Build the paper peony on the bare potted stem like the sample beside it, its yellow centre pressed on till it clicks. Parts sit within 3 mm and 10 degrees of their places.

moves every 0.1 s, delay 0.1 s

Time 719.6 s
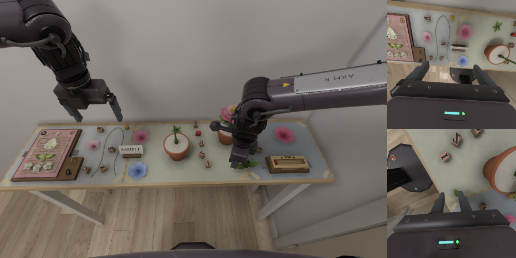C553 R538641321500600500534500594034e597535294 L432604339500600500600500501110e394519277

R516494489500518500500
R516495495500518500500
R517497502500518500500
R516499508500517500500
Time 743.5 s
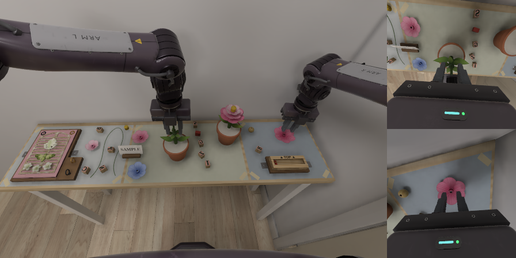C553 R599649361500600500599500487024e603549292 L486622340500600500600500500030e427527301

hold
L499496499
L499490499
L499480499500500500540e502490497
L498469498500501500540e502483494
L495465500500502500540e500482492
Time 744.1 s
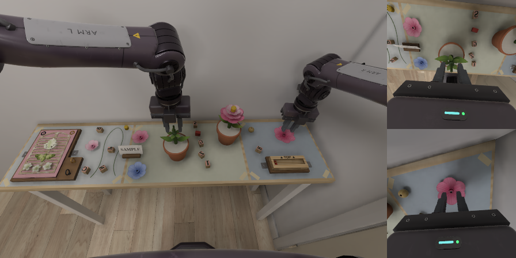C553 R600650361500600500599500487024e604549291 L486616340500600500600500500030e427522299

L489470503500504500540e497486492
L479482508500506500540e493492494
L468496514500509500530e489498496
L462510517500511500500e488504498
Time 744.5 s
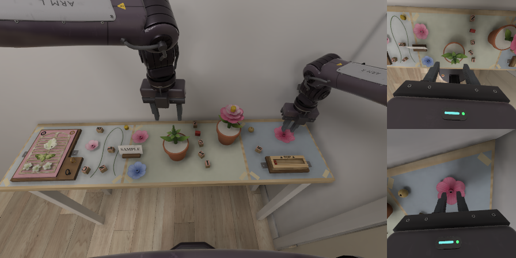C553 R599649361500600500599500487024e603549292 L482606342500600500600500494065e424518297

L460520517500512500500e489509500
L462527516500513500500e491512502
L465531515500514500500
L467534514501514500500
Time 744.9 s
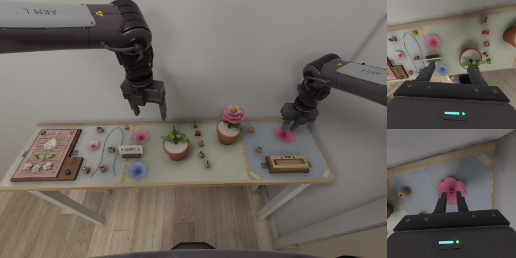C553 R600649361500600500599500487024e604549292 L466614350500600499597500476081e418521296

L469536513501514500500e492526507
L472538512501513500500e493534509
L476541510501512500500e497534509
L482539507501510500500e500532508
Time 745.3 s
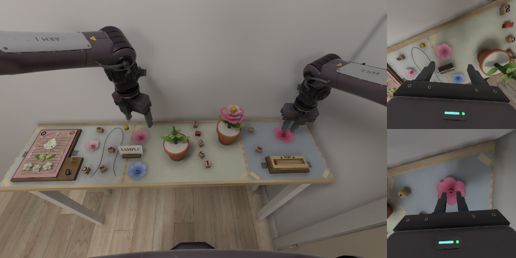C553 R600649361500600500599500487024e604549292 L453630357500600500590500456081e414531298

L489534504501508500500e503527507
L494527501500505500500
L498519499
L500512499
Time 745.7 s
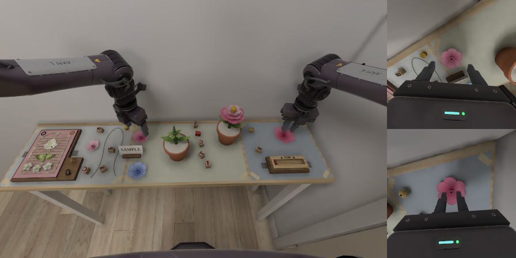C553 R600650361500600500599500487024e604549291 L447646359500600499584499446081e414542300

L499506498
L499502499501500500500
hold
hold
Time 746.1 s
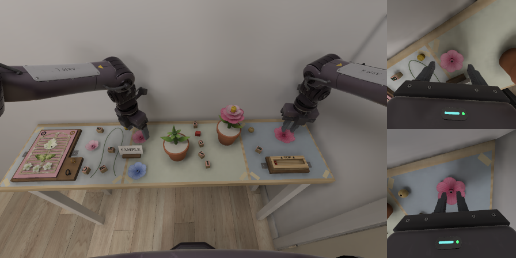C553 R600650361500600500599500487024e604549291 L447649359500600500584500445081e414544301

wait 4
L500499499
hold
hold
hold
R499502497
R498506496
R498509496
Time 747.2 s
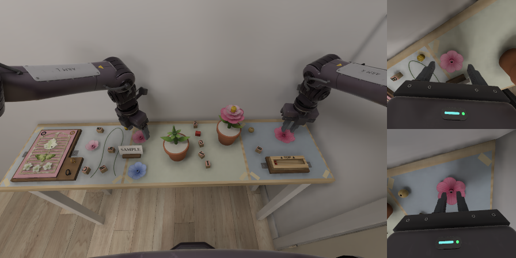C553 R600650360500600500599500487024e604549291 L447649359500600500584500445081e414544301

R498510497
R499510498
R499508499
R499505499
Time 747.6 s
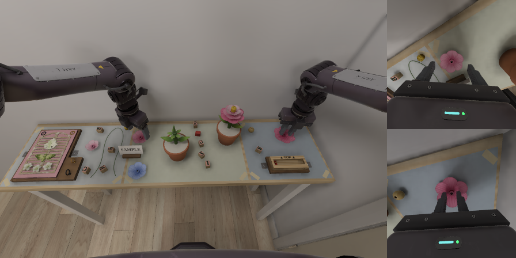C553 R599655360500600500599500487024e603552292 L447649359500600500584500445081e414544301

R500503498
hold
hold
R499499498500500500488
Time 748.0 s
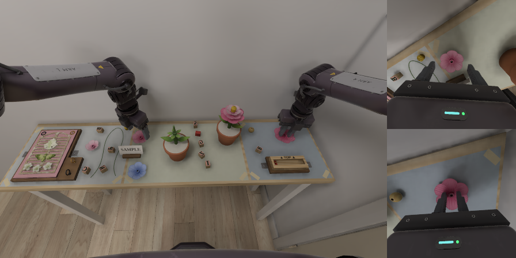C553 R599657360500600500599500487024e603553292 L447649359500600500584500445081e414544301

hold
R499500499
hold
hold
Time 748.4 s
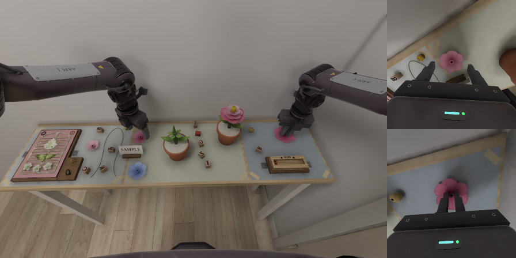C553 R599657360500600500599500487014e603553292 L447649359500600500584500445081e414545301

hold
R499493498
R499484498500499500500
R497471497500497500500
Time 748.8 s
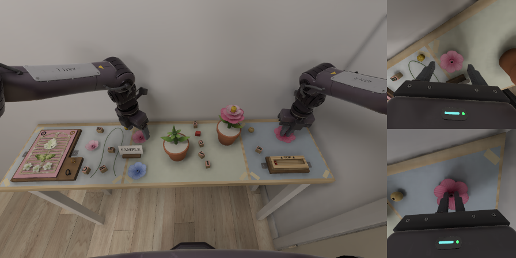C553 R599655360500600500599500487014e603553292 L447649359500600500584500445081e414545301

R493461494500494500500
R486455491500491500500 L499499498
R479455487500489500500e504475493
R473458485500488499500
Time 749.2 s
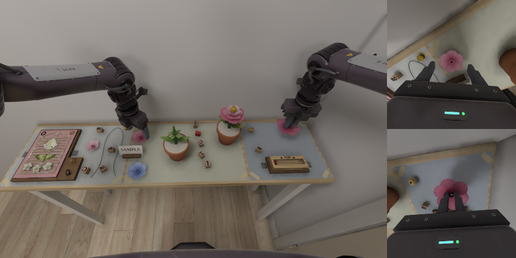C553 R593636357499600500600501500014e608541287 L447649359500600500584500445081e414544301

R469461484499488499500
R465465484499487500500
R462468484500486501500e493479500
R461472483500487500500e489476502
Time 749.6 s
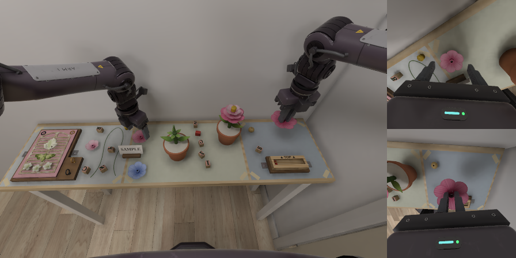C553 R579620350500600500598500520014e608532284 L447649359500600500584500445081e414544301

R458473483500487500500e486477504
R457476484499487500500e483479506
R455478485499487500500e480481508
R453480486500488500500e476479508
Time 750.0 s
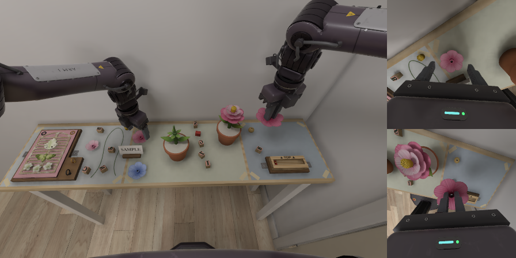C553 R562611345500600500593500537014e604525285 L447649359500600500584500445081e414545301

R453482487500489501500e473481509
R452483488500491501500e472486511
R450485489500494500500e468486511
R450487491500497500500e463485511
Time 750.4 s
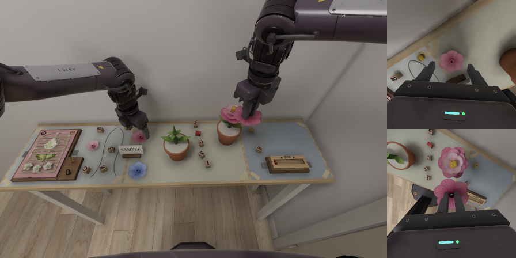C553 R538602340500600500586500551014e591515289 L447649359500600500584500445081e414544301

R449489492e462489511
R449491493e462495512
R448494495e460499513
R448497497e457502513
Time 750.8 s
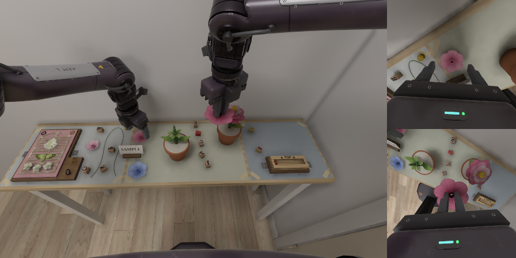C553 R516599338500600500585500552014e575511294 L447649359500600500584500445081e415544301

R449500499e455505511
R450504501e454508509
R454509502e455512507
R465516502e463514506
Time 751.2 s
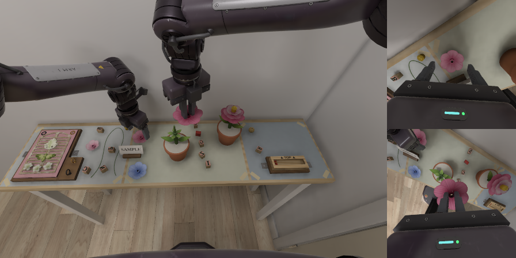C553 R496600338500600500585500552014e560513297 L447649359500600500584500445081e415545301

R477520502
R489518501
R498514500
R502509499
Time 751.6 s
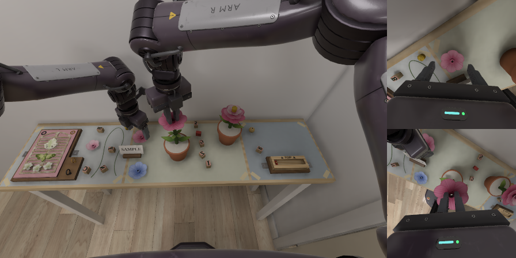C553 R487608339500600500585500552014e549518299 L448649359500600500584500445081e415544301

R502504499
hold
R501500499
hold
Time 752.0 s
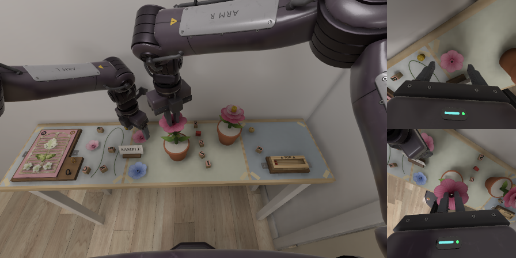C553 R487610340500600500585500552014e549519300 L448649359500600500584500445081e415544301

hold
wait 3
R503500498
hold
hold
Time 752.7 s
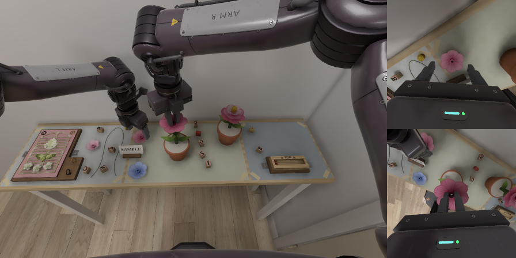C553 R487610340500600500585500552014e549519300 L448649359500600500584500445081e415544301

hold
R502501499
R502502499
R501503499
R501503499
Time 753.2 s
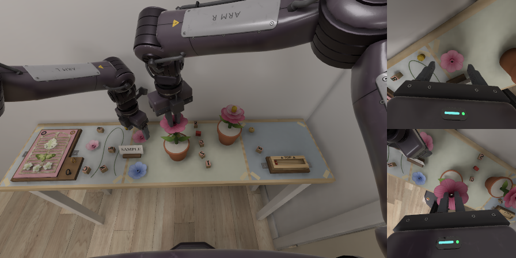C553 R488611340500600500585500552014e549520301 L448649359500600500584500445081e415544301

R501502499
R501502499
R501502499
hold
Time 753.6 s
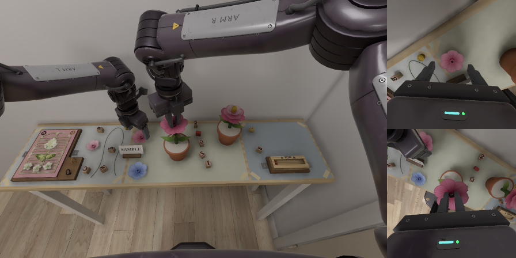C553 R487612340500600500585500552014e549521301 L448649359500600500584500445081e415544301

R501502499
hold
hold
hold
